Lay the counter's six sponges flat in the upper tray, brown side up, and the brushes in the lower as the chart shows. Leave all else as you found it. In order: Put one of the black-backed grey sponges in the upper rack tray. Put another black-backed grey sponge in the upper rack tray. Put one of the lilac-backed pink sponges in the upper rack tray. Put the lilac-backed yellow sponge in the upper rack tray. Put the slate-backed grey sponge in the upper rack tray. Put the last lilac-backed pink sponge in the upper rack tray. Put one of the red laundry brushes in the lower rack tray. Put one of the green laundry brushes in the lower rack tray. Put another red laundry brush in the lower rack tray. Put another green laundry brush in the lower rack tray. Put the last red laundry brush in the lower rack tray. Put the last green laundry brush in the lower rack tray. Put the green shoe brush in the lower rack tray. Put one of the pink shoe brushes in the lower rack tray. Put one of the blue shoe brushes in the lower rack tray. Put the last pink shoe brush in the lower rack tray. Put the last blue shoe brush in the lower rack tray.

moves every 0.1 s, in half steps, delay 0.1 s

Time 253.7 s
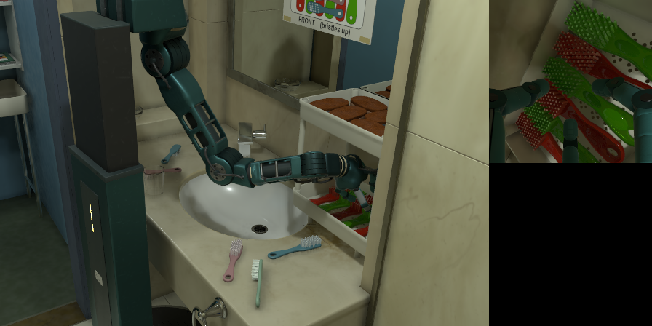C526 R593683571553580528433560456057t500464652i532518652m468519652e495663577

R428490434500506494500
R434496439501510498500
R436500441501512502500
R434508441500514506500
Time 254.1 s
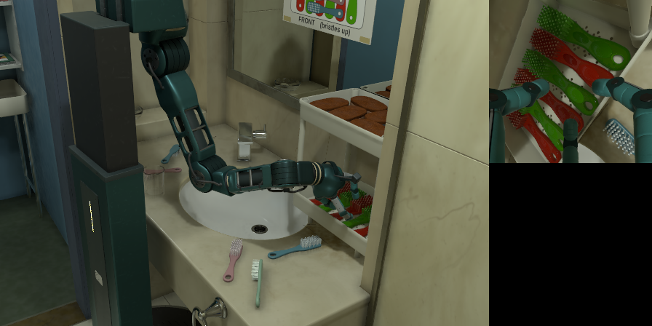C526 R577681557558578526433563461057t500464652i532518652m468519652e484668574

R431514438497520511500
R424522432497528519500
R419524429498534523500
R419524431499538525500
